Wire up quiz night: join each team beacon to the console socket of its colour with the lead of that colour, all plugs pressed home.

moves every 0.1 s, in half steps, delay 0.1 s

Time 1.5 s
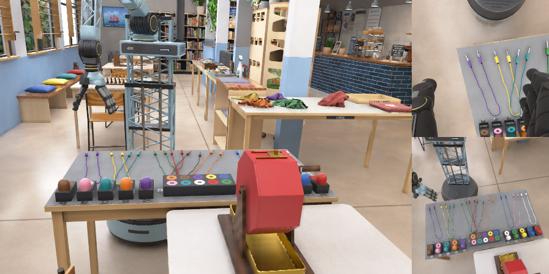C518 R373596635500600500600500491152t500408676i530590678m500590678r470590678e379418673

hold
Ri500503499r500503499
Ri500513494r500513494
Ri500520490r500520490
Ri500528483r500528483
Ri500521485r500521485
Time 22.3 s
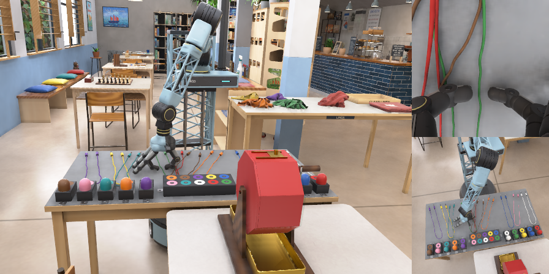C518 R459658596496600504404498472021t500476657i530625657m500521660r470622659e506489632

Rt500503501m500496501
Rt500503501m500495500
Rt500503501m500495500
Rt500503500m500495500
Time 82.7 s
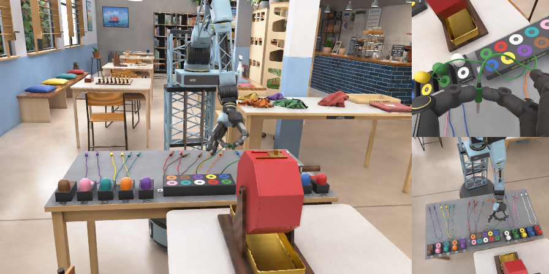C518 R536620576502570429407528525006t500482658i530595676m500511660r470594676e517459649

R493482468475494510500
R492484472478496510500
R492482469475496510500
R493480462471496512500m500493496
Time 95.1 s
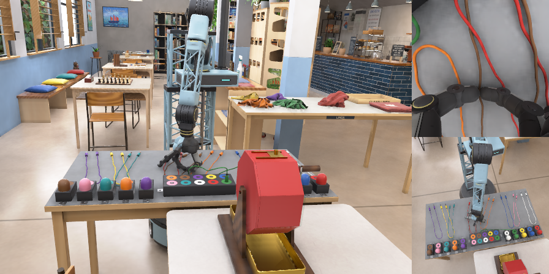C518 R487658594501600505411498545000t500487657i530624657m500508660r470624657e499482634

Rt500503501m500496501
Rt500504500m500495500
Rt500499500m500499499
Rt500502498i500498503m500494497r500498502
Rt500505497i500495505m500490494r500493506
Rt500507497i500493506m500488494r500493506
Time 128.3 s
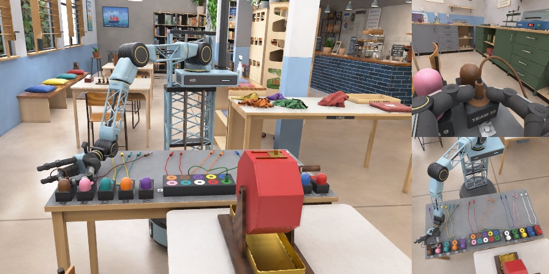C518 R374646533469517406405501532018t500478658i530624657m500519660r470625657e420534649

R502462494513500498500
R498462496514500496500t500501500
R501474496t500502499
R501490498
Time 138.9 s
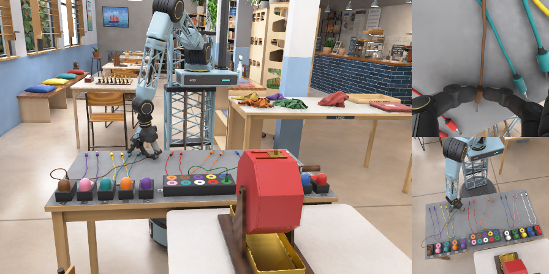C518 R440658633509599514423498564009t500481656i530622659m500514659r470622659e462479641

R500502500t500504499i500489508m500493497r500492506
R503496500i500489509m500494498r500492506
R503486500i500490508r500492505
R503478500i500492506m500493497r500492505
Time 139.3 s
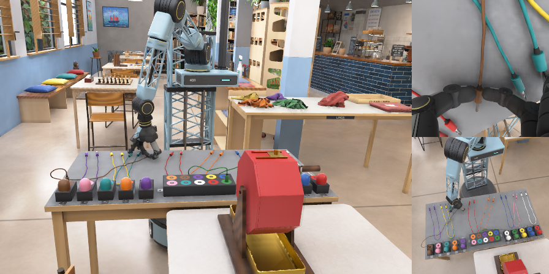C518 R440657633508599515423496564007t500482657i530615665m500512659r470612667e464478641

R500472500t500504498r500492505
R500466500i500497502r500492505
R500470500t500505498r500492505
Rr500493504
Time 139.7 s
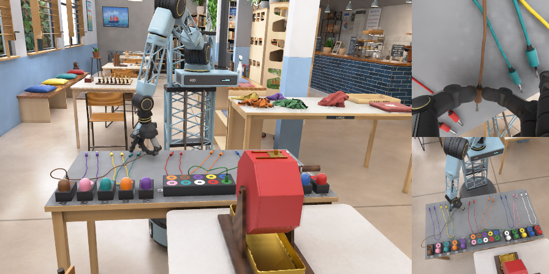C518 R440651632509599514423498564007t500482657i530608670m500512659r470602673e465473644

R500496500
hold
hold
hold
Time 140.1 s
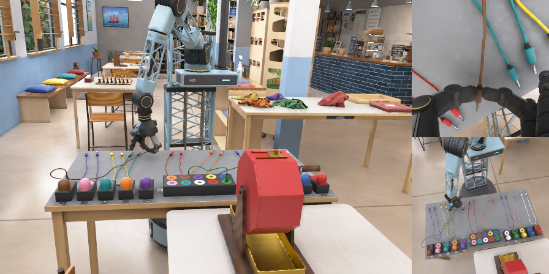C518 R440650633510598514423498564007t500482657i530608670m500512659r470597676e465472644

hold
R512478484492498503500t500506497m500490495
R526456464484498510500i500499500
R540438447476496516500t500507497m500489495
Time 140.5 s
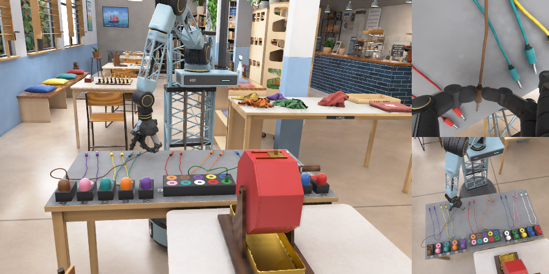C518 R441647630508599511423499563006t500482657i530608670m500512659r470597676e465471645

R545440444473496519500i500498501
R539450449473496519500i500495503
R531462458477496517500
R523474467483498514500
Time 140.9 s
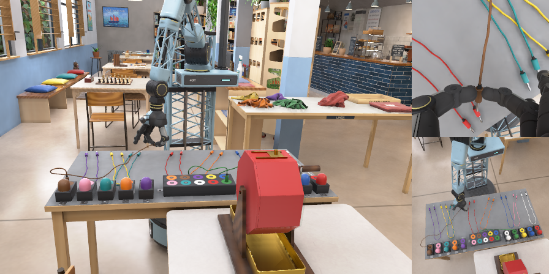C518 R449635618493599492421500561006t500483657i530603673m500512660r470597676e476457652

R523480470484498513500
R527478465480498517500
R532472456473498522500
R536470455473496522500
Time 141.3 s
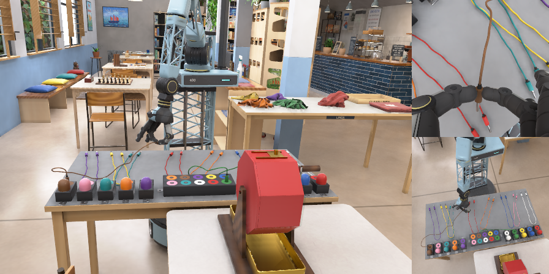C518 R454631610482596478420499560006t500483657i530602674m500512660r470597676e481453654

R531472461476498519500e540492503
R524478466480498514500
R523482470481498513500
R527478463479498516500
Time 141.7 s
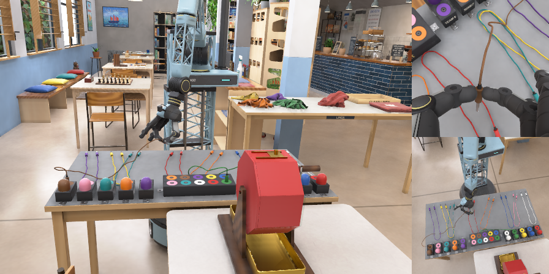C518 R459626603473590466419498559006t500483657i530602674m500512660r470597676e487452654

R533470455473496519500
R536470452473496516500
R530474459475496513500
R522480466480496511500
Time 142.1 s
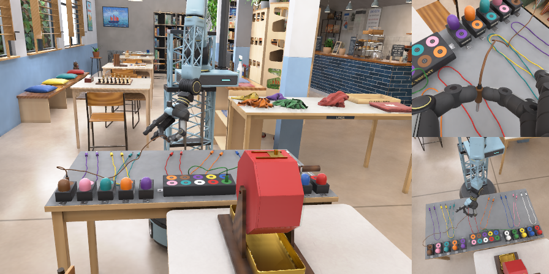C518 R465620593463578449418499557006t500483657i530602674m500512660r470597676e495453653

R523480467480496511500
R531474458475494513500
R535470451471492515500
R533472455473492513500
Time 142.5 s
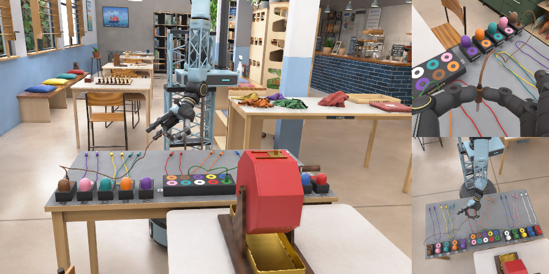C518 R471614585459565436416500554006t500483657i530602674m500512660r470597676e501455650

R527478463477494512500
R523480467481494510500
R524482463481494510500
R532480448475494513500
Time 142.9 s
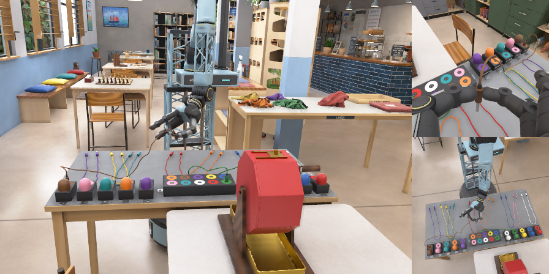C518 R475610578458554427414501551006t500483657i530602674m500512660r470597676e504458648

R538480435474496515500
R533488444478496513500
R523494454484498510500e537538482
R519512456485498511500
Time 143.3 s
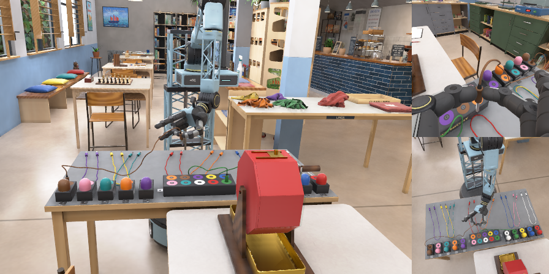C518 R481607566456538419412500548006t500483657i530602674m500512660r470597676e511465644

R524530447484500513500
R522556453484500513500
R514572462487500510500
R507580477488498508500
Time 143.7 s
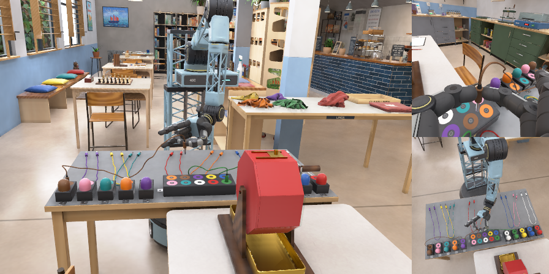C518 R485614556453526416412498548006t500483657i530602674m500512660r470597676e519479638

R503580484489498506500
R502572489493500505500
R501556493495500503500
R501532496
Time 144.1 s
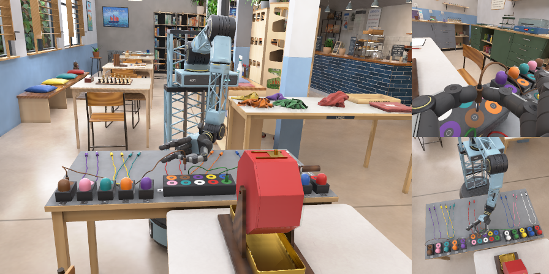C518 R486630552452519414412497548006t500483657i530602674m500512660r470597676e522503630

hold
hold
hold
R500500500
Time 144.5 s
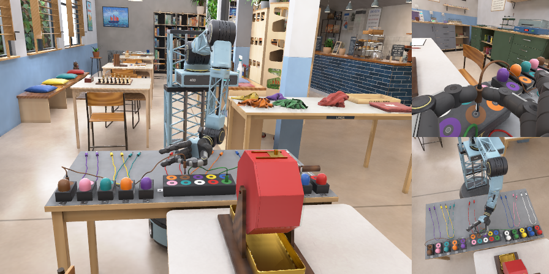C518 R486631552453518414412497548006t500483657i530602674m500512660r470597676e522505629

R500502500t500509495m500486492r500501499
R501510498497500503500t500516490i500502499m500475483r500503498
R503520497495500503500t500523485i500501499m500466473r500502499
R503526497t500520487i500499500m500470478r500497501
R500524500t500517489i500495502m500473482r500493503
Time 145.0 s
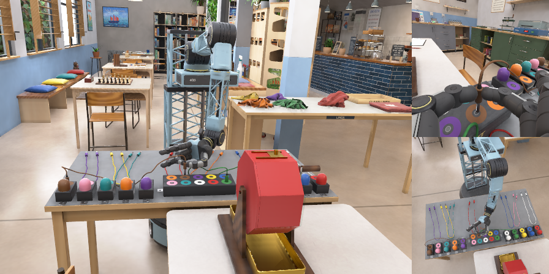C518 R486633552452516414412497548005t500483657i530603673m500511659r470599675e523508629

R499524502t500514492i500492504m500478486r500492503
R500532503m500479487
R500530503t500516490m500475484r500499500
R500530503t500518488i500499500m500472480r500502499
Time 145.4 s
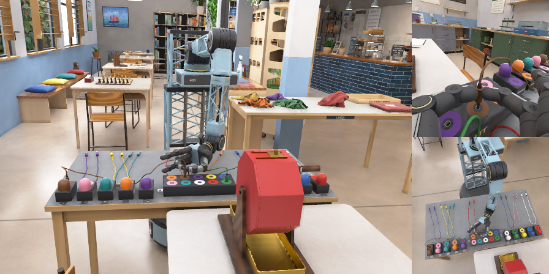C518 R487639552452515413412497548005t500483658i530595677m500511660r470591678e523514627

R499532502t500520486m500469477
R500538500t500523485m500465473r500502499
R500528500t500524483m500464471
R500518500r500502500
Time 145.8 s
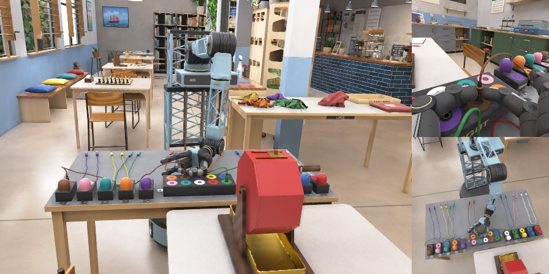C518 R487643552452515413412497548005t500483658i530595676m500512660r470593677e523518627

Rr500501500
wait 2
R500508500t500521485i500503499m500467475r500503498e509500502
R500502500t500510493i500514492m500482488r500515492
Rt500497498i500517491m500503498r500522488
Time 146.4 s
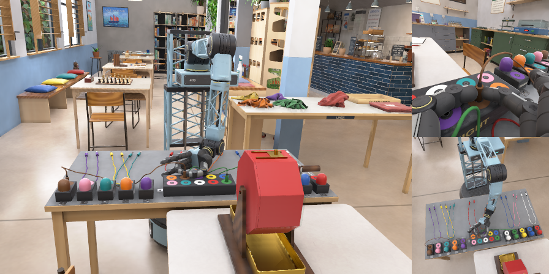C518 R487643552452515413412497548005t500483658i530595676m500512660r470595676e524518627

Rt500492500i500525483m500511500r500518489
R498500499t500491500i500517488m500513501r500515489
R500494500i500511491m500510502r500506495
R507474514t500497501m500503501r500507494
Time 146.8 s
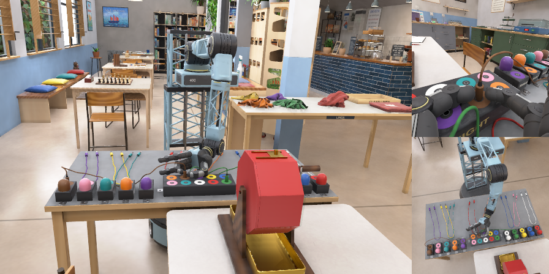C518 R486643552452515413412497548022t500476657i530622660m500522660r470617664e524518627

R516452530501500496500r500505496
R526434546502502486500i500503497r500505496
R530428557501506474500t500501500r500505496
R529432562500510466500r500503497
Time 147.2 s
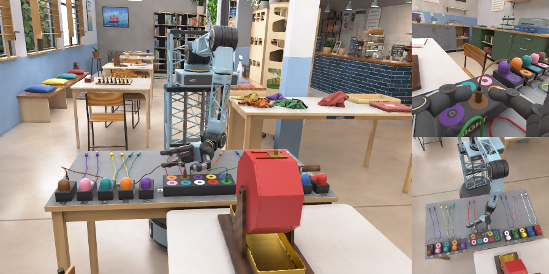C518 R490635557453518414412500548025t500475658i530622659m500523660r470622660e525508629

R523440559501512462500
R508456549501516462500
R497470537500522466500
R485486527500526469500
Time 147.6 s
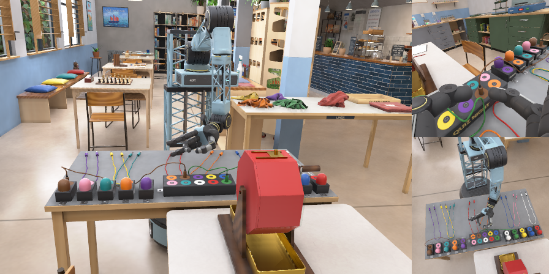C518 R494622570452531418421524556024t500475658i530622659m500523660r470625657e517485635

R479492519500528469500
R471498515499528470500
R467504511499530470500
R467508508499530473500
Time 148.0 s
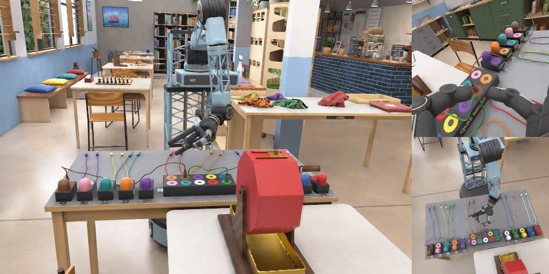C518 R489621574444542428440539569024t500475658i530622659m500523660r470625657e508479636

R464506508499530473500
R461508511501528472500
R457508510501528472500
R456510512499528473500
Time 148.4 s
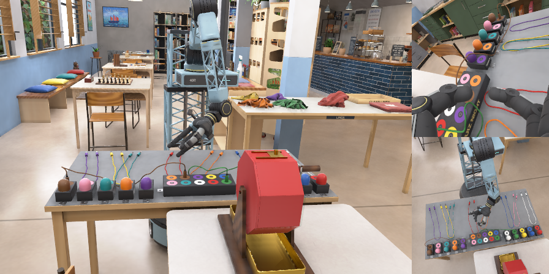C518 R482623577440553440464550579024t500475658i530622659m500523660r470625657e497475637

R456508512498526475500
R464508511500520479500
R468506510500516484500
R462508510500518482500
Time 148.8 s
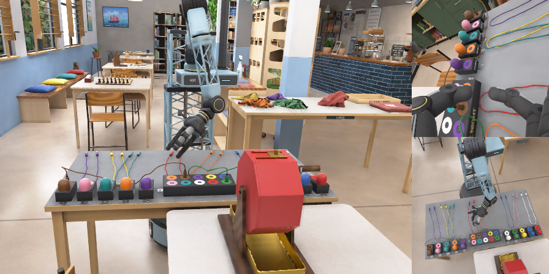C518 R474625579440561448485555582024t500475658i530622659m500523660r470625657e489473639

R451510514501522477500
R439512516501526474500
R439512519502526473500
R450510515501522477500
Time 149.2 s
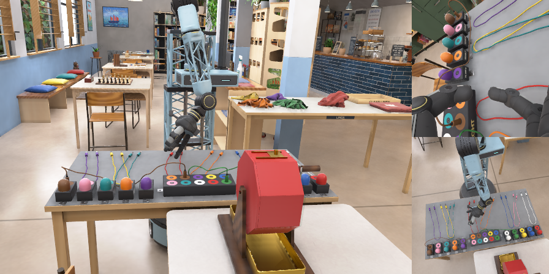C518 R464628582443571459509555583024t500475658i530622659m500523660r470625657e475470642

R458508512500516482500
R458510512500516482500
R449510514503518479500
R437512517504522474500
